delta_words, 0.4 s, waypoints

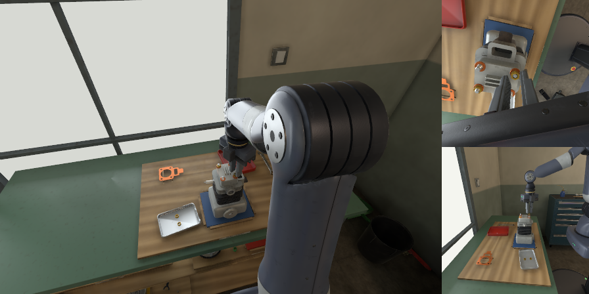R 49 510 470, 0 100 -1, 68 -1 -74, 18. Base. Camera 758, 0 65 76, 100 0 0

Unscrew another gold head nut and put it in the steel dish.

R down 5 cw 47 tipright 1 B500500500
